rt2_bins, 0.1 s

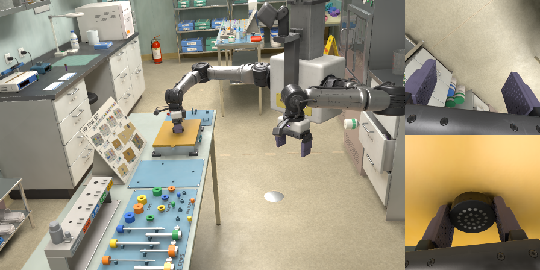R 457 -441 76, 0 0 -100, -53 -85 0, 57. L 525 358 264, 0 0 -100, 0 -100 0, 94. Base. Camera 1450 1110 864, -54 -73 -42, -78 62 -8

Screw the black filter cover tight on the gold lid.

0 128 128 128 128 128 87 116 128 128 128 128 128 128 0 128 128 128
